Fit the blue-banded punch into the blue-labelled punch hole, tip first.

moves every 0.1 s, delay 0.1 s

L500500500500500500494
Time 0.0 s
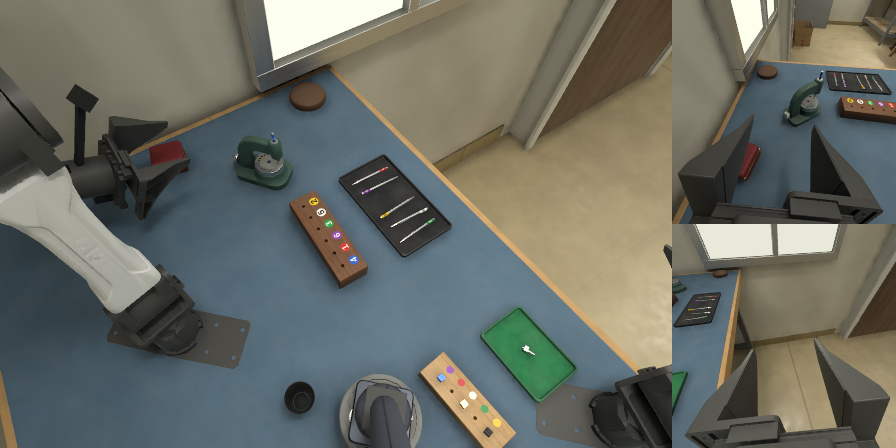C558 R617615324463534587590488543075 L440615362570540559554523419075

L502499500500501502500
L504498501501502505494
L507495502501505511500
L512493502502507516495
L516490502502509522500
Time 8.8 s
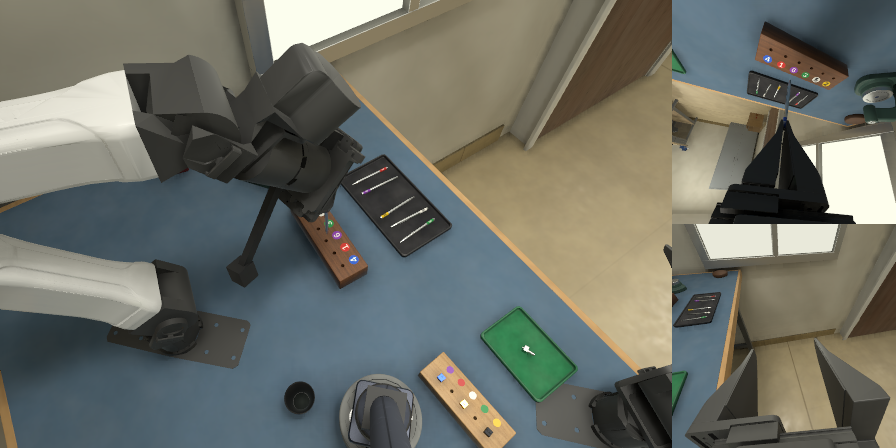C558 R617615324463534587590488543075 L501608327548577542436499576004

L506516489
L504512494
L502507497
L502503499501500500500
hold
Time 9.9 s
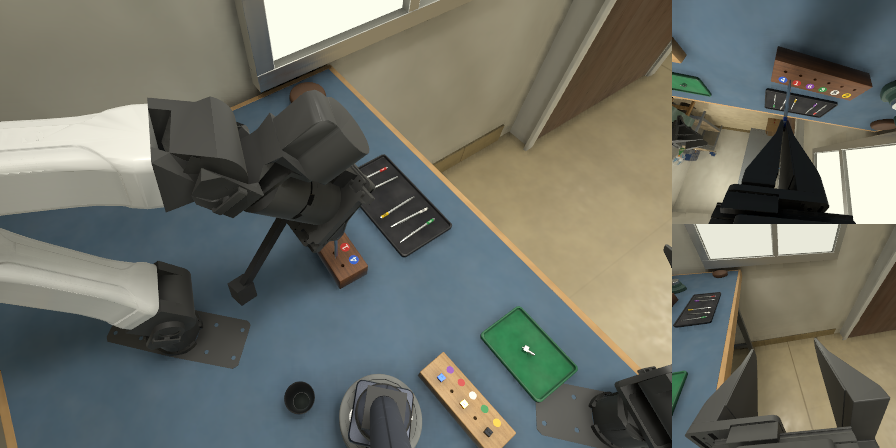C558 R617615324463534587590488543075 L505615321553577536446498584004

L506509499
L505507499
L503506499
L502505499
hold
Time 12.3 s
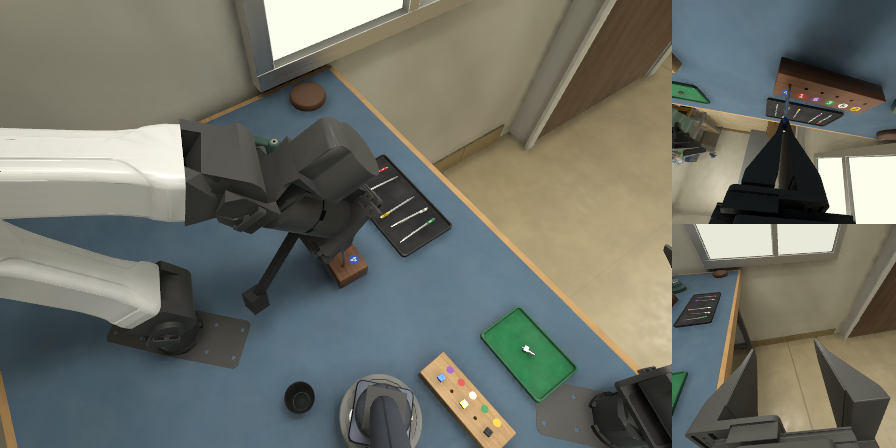C558 R617615324463534587590488543075 L507622320553578534446500584004

L501511499
L501509499
L500507499
hold
hold
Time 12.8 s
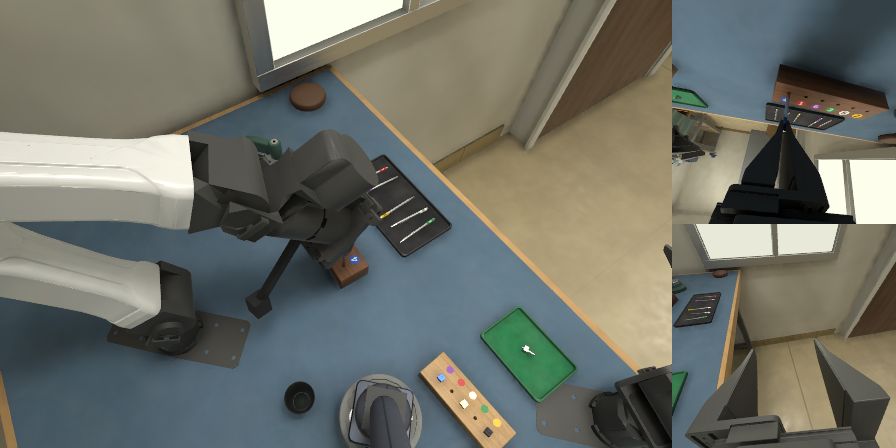C558 R617615324463534587590488543075 L507625320553577535446500584004

hold
L499504499499500500522
L499503499
L500502499
L500501499500500500500
L500495498
L499487498501499499524
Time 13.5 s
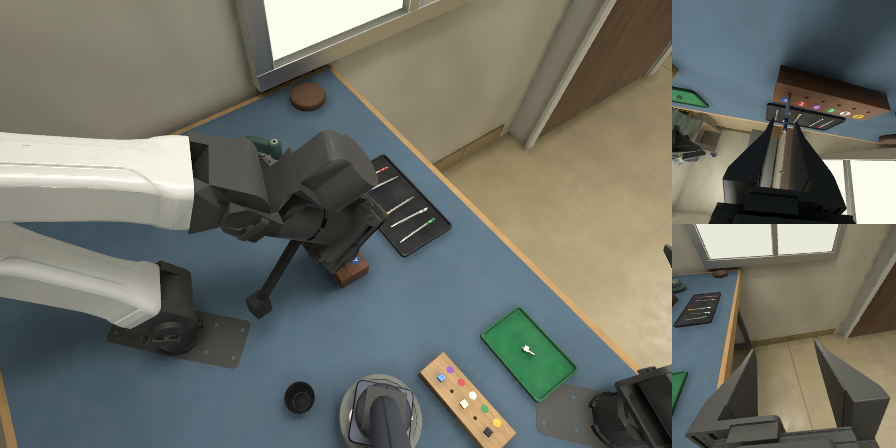C558 R617615324463534587590488543075 L507625320554577534446500584026

L496478496
L494470495501500497528
L491463494
L488461493
L487464493
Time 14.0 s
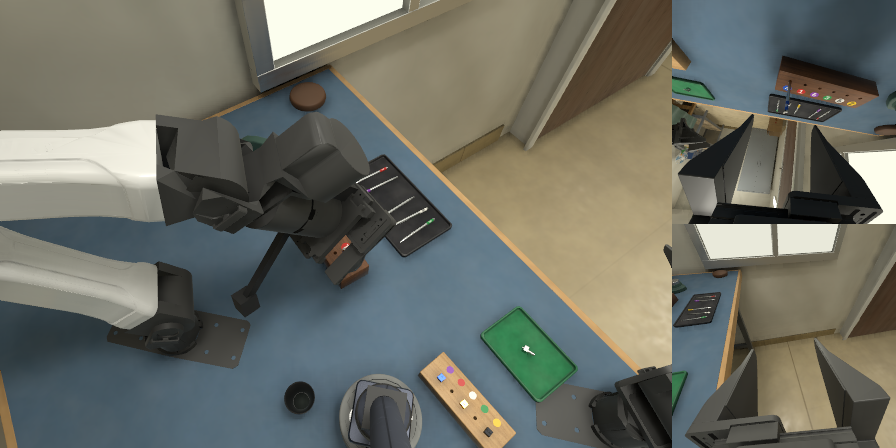C558 R617615324463534587590488543075 L505616318554576535446500584075

L488469493500499500500
L491477495
L495484497
L497490499
hold
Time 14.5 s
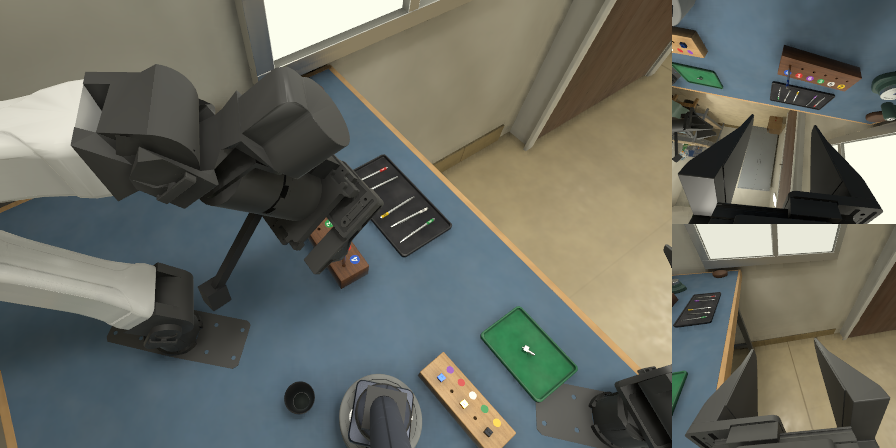C558 R617615324463534587590488543075 L500604316554577535446500584075

hold
hold
hold
hold
hold
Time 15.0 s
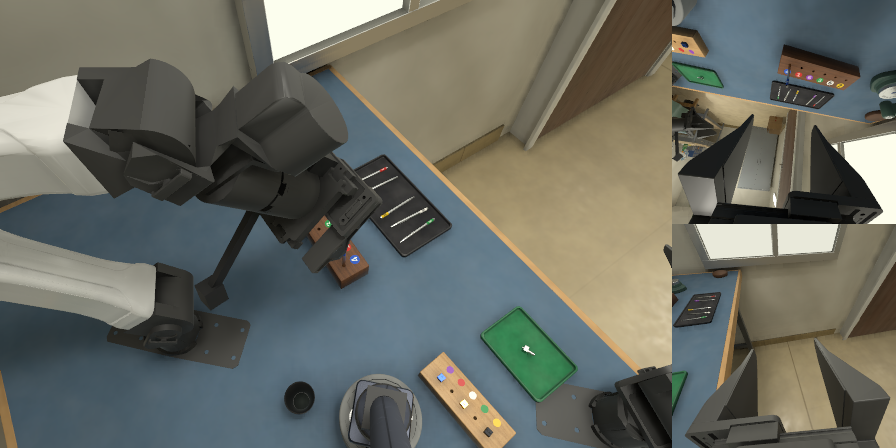C558 R617615324463534587590488543075 L500603315554577535446500584075

hold
hold
hold
hold
hold
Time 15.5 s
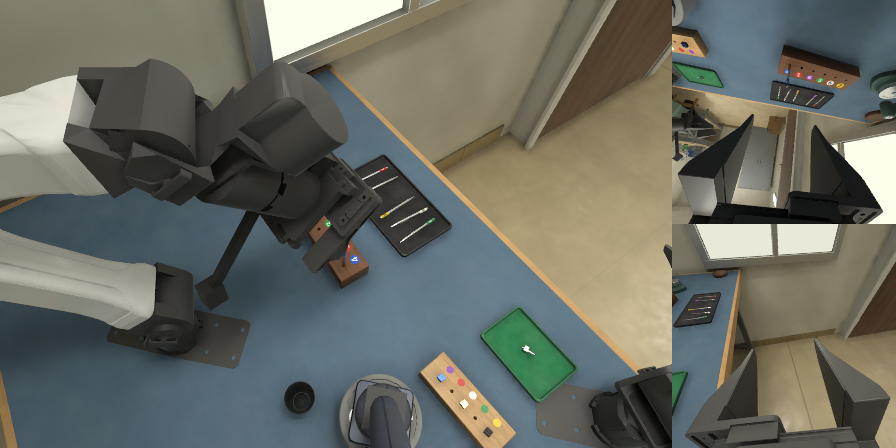C558 R617615324463534587590488543075 L500603315554577535446500584075

done
